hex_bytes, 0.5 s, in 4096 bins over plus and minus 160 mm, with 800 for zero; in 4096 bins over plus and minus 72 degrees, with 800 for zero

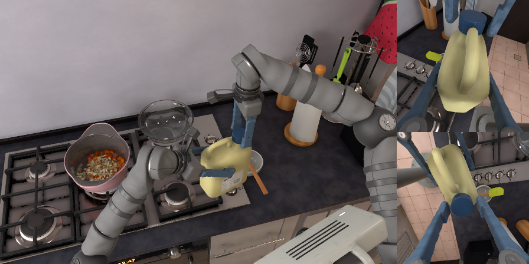R 129 785 720, 0 100 1, -30 -1 95, 60. L 69 869 683, 72 54 44, 52 0 -85, 86. Camera 1122, 0 73 68, 100 0 0

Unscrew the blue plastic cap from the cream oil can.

8007F17FF7FF7FDA0784480080080080080080057D
